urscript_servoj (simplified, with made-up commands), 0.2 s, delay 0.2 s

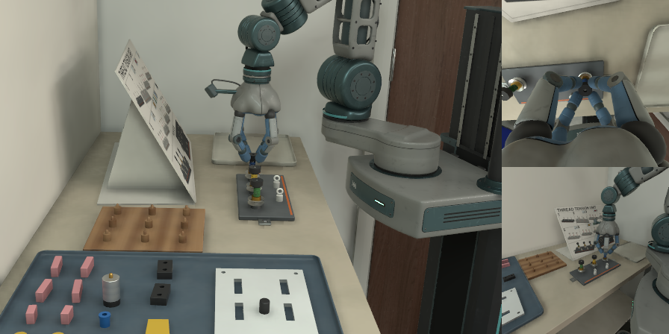R joints 62 -68 -10 138 0 51 164, 375 -120 75, 0 0 -100, -92 -38 0, 22, tips 0 -20 157, 20 0 158, 0 20 157, -20 0 157. Torso joints 551. Base. Camera 872 1170 504, -34 -89 -32, -94 34 4
servoj([1.0824, -1.1932, -0.1696, 2.4140, -0.0035, 0.8929, 2.8629])
rq_move(221)
set_thumb([0.000, -0.020, 0.157])
set_index([0.020, 0.000, 0.158])
set_middle([0.000, 0.020, 0.157])
set_ring([-0.020, 0.000, 0.157])
set_torso([0.551])
set_base([0.000, 0.000, 0.0000])

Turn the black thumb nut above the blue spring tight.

servoj([1.1115, -1.2261, -0.1524, 2.3956, -0.0071, 0.8960, 2.2896])
rq_move(201)
set_thumb([0.000, -0.027, 0.157])
set_index([0.028, 0.000, 0.158])
set_middle([0.000, 0.027, 0.157])
set_ring([-0.027, 0.000, 0.157])
set_base([0.000, 0.000, 0.0003])
